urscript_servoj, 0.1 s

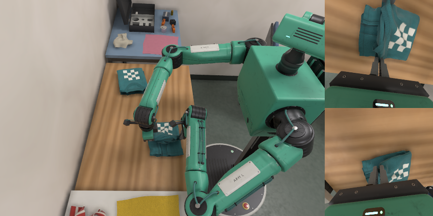R joints 83 5 -95 77 -90 90 69, 573 59 76, -13 -10 -99, 7 -99 10, 7. L joints 62 29 -82 129 56 -96 97, 414 46 75, 18 -9 -98, 5 -99 10, 4. Torso joints 627. Base. Camera 570 647 999, -5 -65 -76, -100 2 5
servoj([1.4453, 0.0839, -1.6659, 1.3378, -1.5774, 1.5784, 1.2019]) # right
rq_move(238) # right
servoj([1.0858, 0.5146, -1.4230, 2.2455, 0.9858, -1.6726, 1.6993]) # left
rq_move(245) # left
set_torso([0.627])
set_base([0.000, 0.000, 0.0000])

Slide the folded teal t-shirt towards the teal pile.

servoj([1.4562, 0.1059, -1.6590, 1.3621, -1.5732, 1.5825, 1.2031]) # right
rq_move(239) # right
servoj([1.0982, 0.4904, -1.4123, 2.2395, 1.0034, -1.6909, 1.7113]) # left
rq_move(255) # left
set_base([0.000, 0.000, 0.0003])
